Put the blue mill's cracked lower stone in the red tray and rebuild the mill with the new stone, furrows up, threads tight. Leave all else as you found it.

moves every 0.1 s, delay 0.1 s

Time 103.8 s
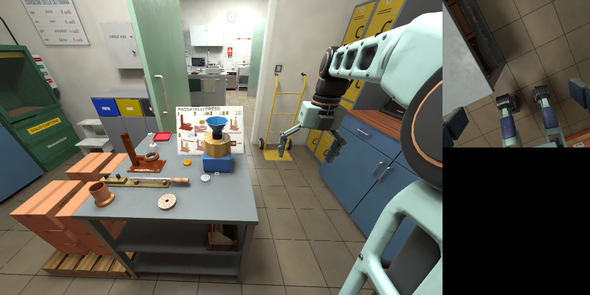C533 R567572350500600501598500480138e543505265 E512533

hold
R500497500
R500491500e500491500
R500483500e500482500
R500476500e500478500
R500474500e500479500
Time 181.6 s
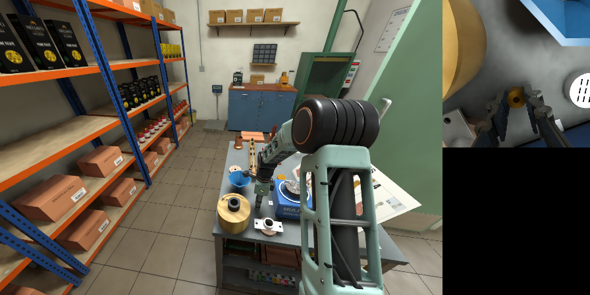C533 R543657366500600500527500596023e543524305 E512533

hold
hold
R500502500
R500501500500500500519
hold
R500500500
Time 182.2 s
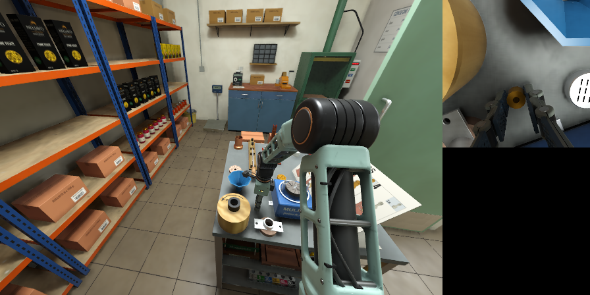C533 R543657366500600500527500596030e543524305 E512533

hold
hold
hold
R500489500
R501476500500499500540
R506462501500498500540
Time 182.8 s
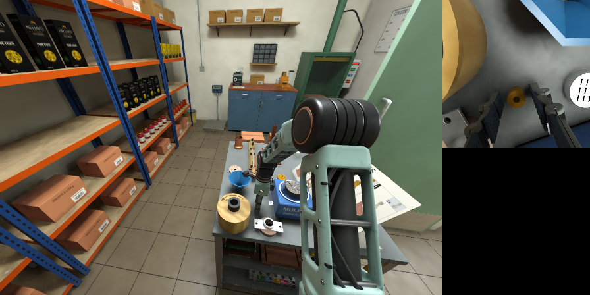C533 R543656366500600500527500596043e543523304 E512533

R512454501500497500540
R520453502500497500540
R526456502499497500529
R533461503499497500500
R538466503500496500500
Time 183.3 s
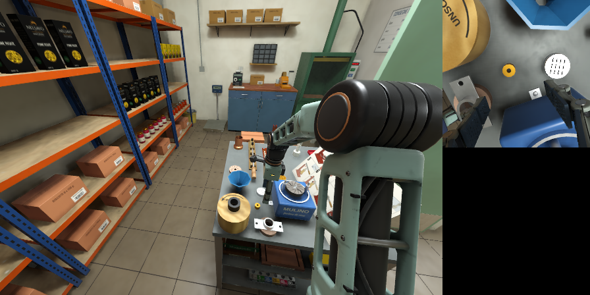C533 R551632367500600500522500598092e546515293 E512533

R543470503500496500500
R545475503499497500500
R545483503499497500500
R543491503500497500500
R531502502
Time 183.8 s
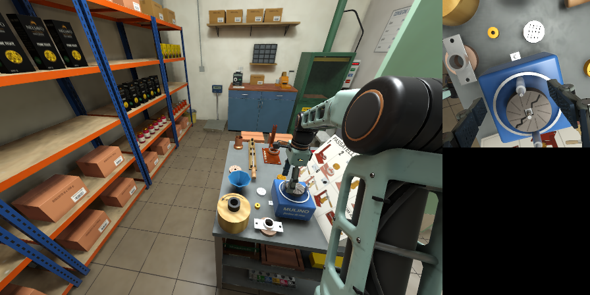C533 R574617368500600500515500599093e553515290 E512533

R518508501500499500500
R506508500500499499500
hold
R499500500
hold
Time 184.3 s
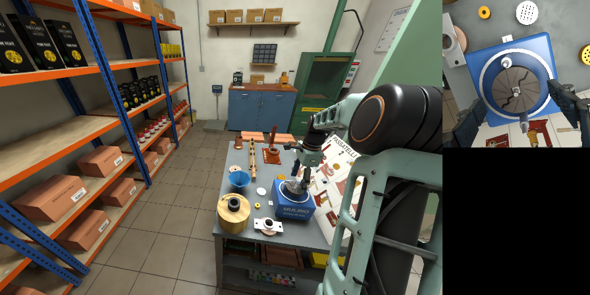C533 R583619369500600500513500599093e557517292 E512533

R500501500
R500508500
R500515500
R500517500
R500515500
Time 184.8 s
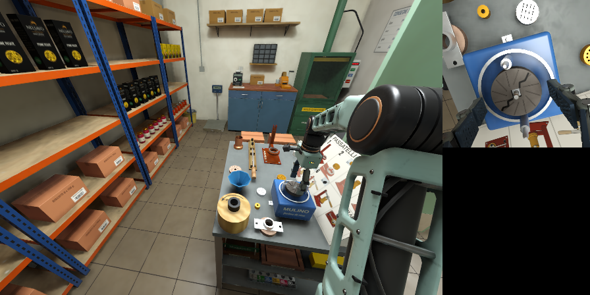C533 R583622369500600500513500599093e557518293 E512533

R500512500
R500509500
R500505500
hold
hold
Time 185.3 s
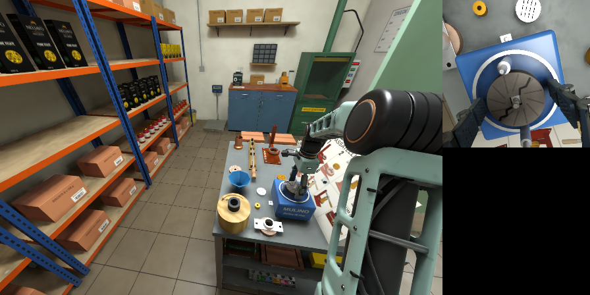C533 R583628369500600500513500599093e558519295 E512533

R500500500500500500460
R500500500500500500460
R500500500500500500460
R500500500500500500460
R500500500500500500490
R500500500500500500490
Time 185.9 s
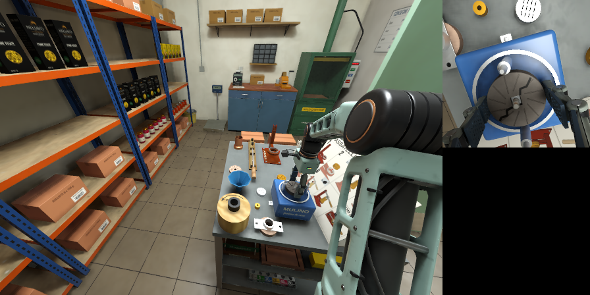C533 R583628369500600500513500599078e558519295 E512533

R500500500500500500490
hold
hold
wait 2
R500492500
R500484500
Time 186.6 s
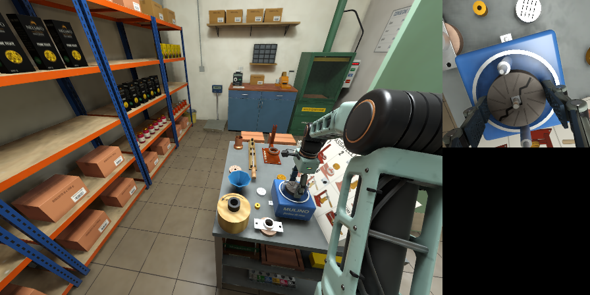C533 R583628369500600500513500599078e558519295 E512533

R500473500
R500465500500501500500
R500455501500508500500
R498448500500515500500
R486452498500519500500
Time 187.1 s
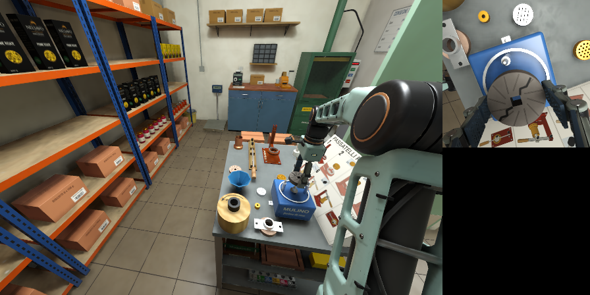C533 R583610369500600500521500598078e556516290 E512533

R473459496500520500500
R461467494500520500500
R454472492500520500500
R451477491499520500500
R451479492499520500500
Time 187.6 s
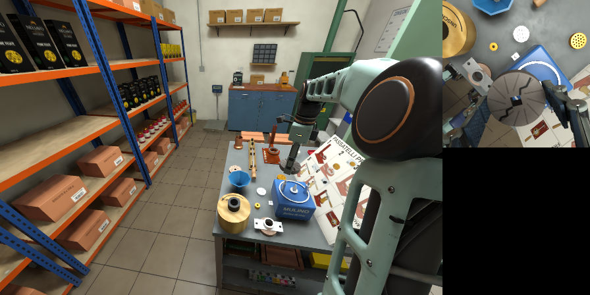C533 R565590366500600501555499583078e547510281 E512533

R450480492500520500500
R450480492500520500500
R449481491500520501500
R449483492500520501500
R448484491500520500500
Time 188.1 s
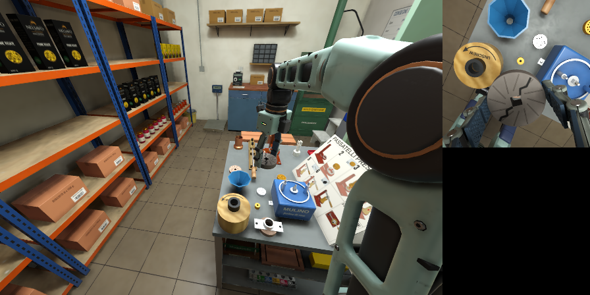C533 R537580360500600500582500557078e539507273 E512533

R448485492500520500500
R449487492500520500500
R454489493500518501500
R465495494500513501500
R478499496500509501500
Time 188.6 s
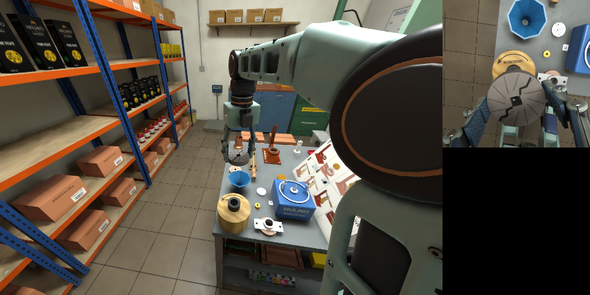C533 R511574356501600500597499525078e534506271 E512533

R489501498500505501500
hold
hold
hold
B500499499
B501497495
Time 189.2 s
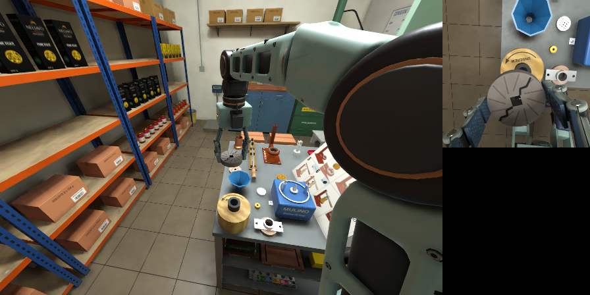C533 R507574355500600500598500519078e533506271 E512533

B502494489
B504490483
B505486478
B505483472
B506480466
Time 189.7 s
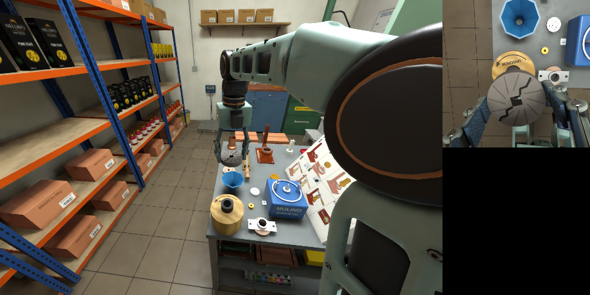C533 R507574355500600500598500519078e533506271 E512533

B507477461
B508474457
B508471453
B509469449
B510467445
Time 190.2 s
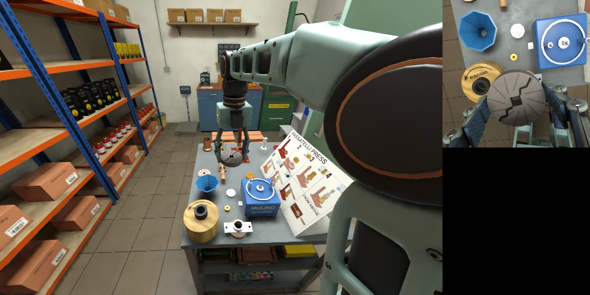C533 R507574355500600500598500519078e533506271 E512533

B510466442
B510464440
B510462437
B511461436
B511460434
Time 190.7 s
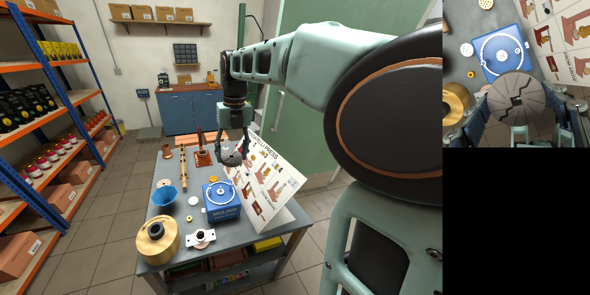C533 R507574355500600500598500519078e533506271 E512533

B511460433
B511460433
B511460434
B511461435
B510462436
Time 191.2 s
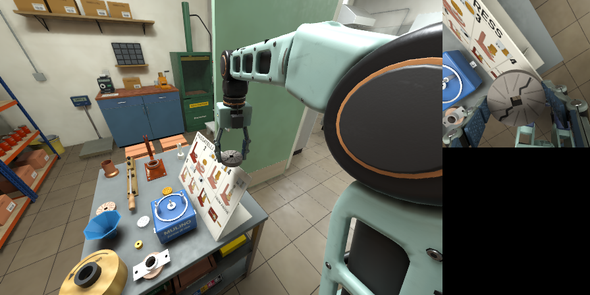C533 R507574355500600500598500519078e533506271 E512533

B510464439
R499498499500500499500 B510465442
B510466444
R500499500 B509468447
B509471451
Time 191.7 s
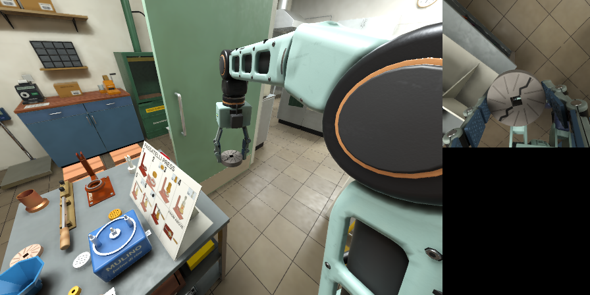C533 R507574355500600500598500519078e533506271 E512533

B508473454
B507475459
B506478464
B506482469
B505486475
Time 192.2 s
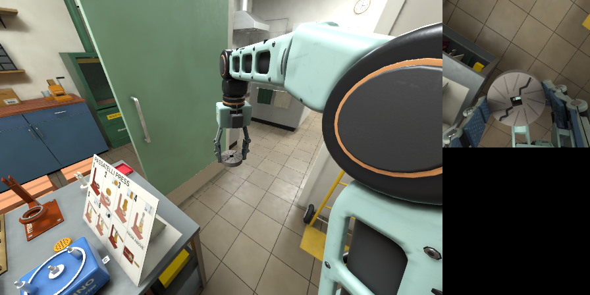C533 R507574355500600500598500519078e533506272 E512533

B504489481
B503492486
B502495491
B501498497
B503499504
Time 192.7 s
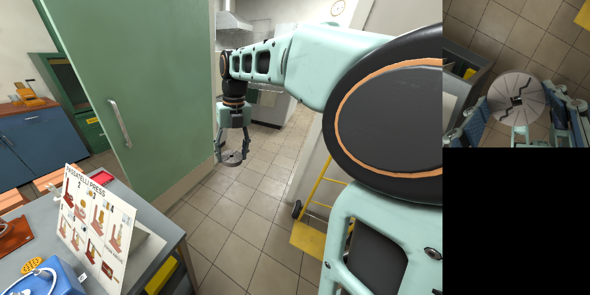C533 R507574355500600500598500519078e533506271 E512533

B507498509
B513496514
B518494519
B523493525
B527492530
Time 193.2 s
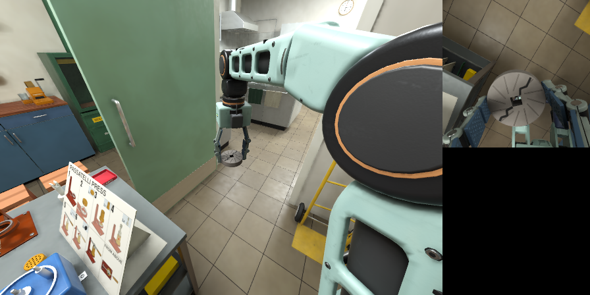C533 R507574355500600500598500519078e533506272 E512533

B532491535
B536490540
B541488545
B544487548
B548487553
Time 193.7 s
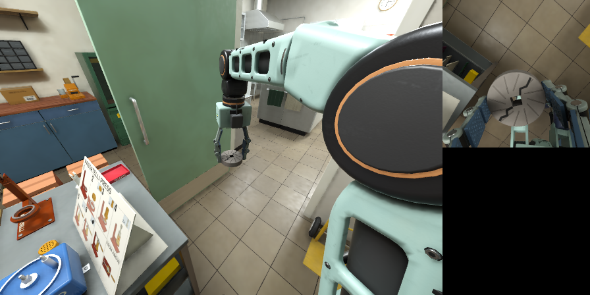C533 R507574355501600500598499519078e533506272 E512533

B552487557
B556486560
B558485563
B561484567
B564484570
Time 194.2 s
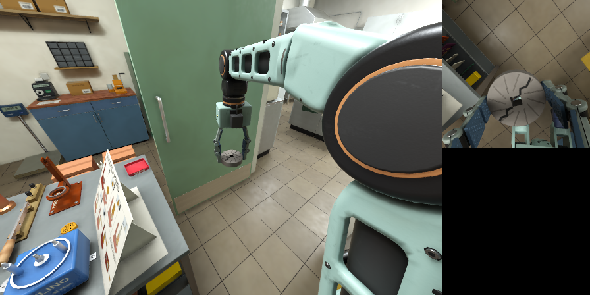C533 R507574355500600500598500519078e533506272 E512533

B567484573
B568483574
B570483576
B571483578
B573482579
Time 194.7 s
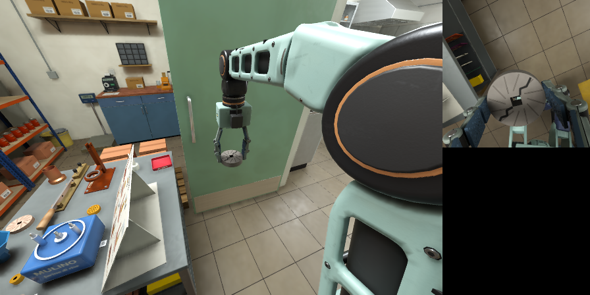C532 R507574355500600500598500519078e533506272 E512533

B572482579
B573482580
B572483578
B572483578
B571483577
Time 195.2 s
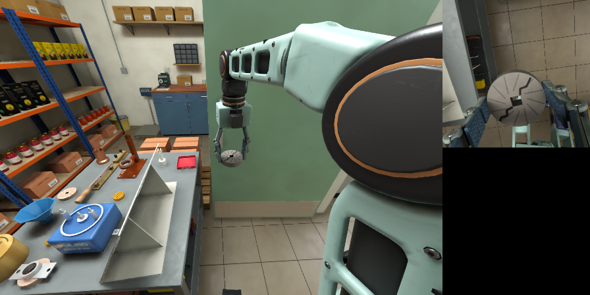C533 R507574355500600500598500519078e533506272 E512533

B569483576
B569483576
B567483572
B565484570
B562484568
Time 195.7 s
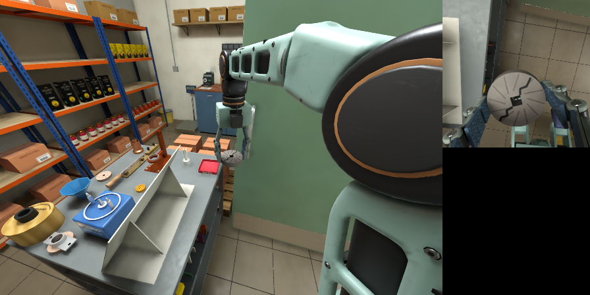C533 R507574355500600500598500519078e533506272 E512533

B559485565
B556485561
B553486558
B549487554
B544488549
